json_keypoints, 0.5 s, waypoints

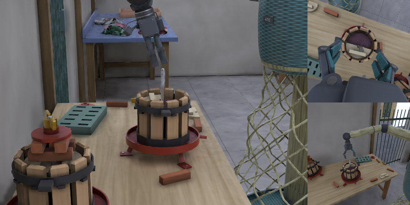R 740 100 1056, -26 12 -96, 39 92 1, 96. Base. Camera 1421 1436 1363, -42 -86 -29, -90 44 0
{"arm": {"points": [771.9, 85.9, 1171.0, 717.6, 46.4, 1055.8, 762.6, 153.6, 1056.5]}, "base": [0.0, 0.0, 0.000]}

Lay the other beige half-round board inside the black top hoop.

{"arm": {"points": [718.8, 35.2, 1183.5, 664.0, -4.4, 1068.6, 708.5, 102.8, 1069.1]}}
